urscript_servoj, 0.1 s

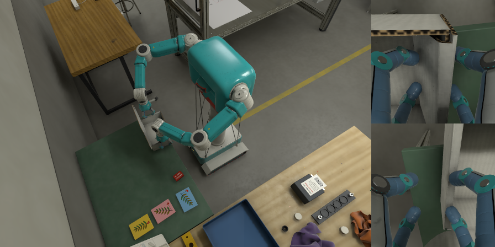R joints 83 41 -85 87 90 -75 22, 494 -145 90, 0 1 -100, 76 65 1, 49, tips 0 -31 123, 33 0 123, 0 32 123, -31 0 123. L joints 72 28 -76 77 76 -81 13, 494 96 34, 1 3 -100, -63 77 1, 50, tips 0 35 122, 29 0 122, 0 -29 122, -33 0 122. Torso joints 471. Base. Camera 593 815 1396, -18 -48 -86, -87 49 -9
servoj([1.4444, 0.7098, -1.4922, 1.5189, 1.5794, -1.3080, 0.3863]) # right
rq_move(155) # right
set_thumb([0.000, -0.031, 0.123]) # right
set_index([0.033, 0.000, 0.123]) # right
set_middle([0.000, 0.032, 0.123]) # right
set_ring([-0.031, 0.000, 0.123]) # right
servoj([1.2650, 0.4820, -1.3293, 1.3522, 1.3281, -1.4210, 0.2341]) # left
rq_move(153) # left
set_thumb([0.000, 0.035, 0.122]) # left
set_index([0.029, 0.000, 0.122]) # left
set_middle([0.000, -0.029, 0.122]) # left
set_ring([-0.033, 0.000, 0.122]) # left
set_torso([0.471])
set_base([0.000, 0.000, 0.0000])

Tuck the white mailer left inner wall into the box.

servoj([1.4381, 0.7000, -1.5026, 1.5040, 1.5763, -1.3128, 0.3844]) # right
rq_move(151) # right
set_index([0.036, 0.000, 0.124]) # right
set_middle([0.000, 0.033, 0.124]) # right
servoj([1.2535, 0.4945, -1.3212, 1.3563, 1.3331, -1.4097, 0.2214]) # left
rq_move(187) # left
set_thumb([0.000, 0.033, 0.121]) # left
set_index([0.023, 0.000, 0.120]) # left
set_middle([0.000, -0.022, 0.120]) # left
set_ring([-0.029, 0.000, 0.121]) # left
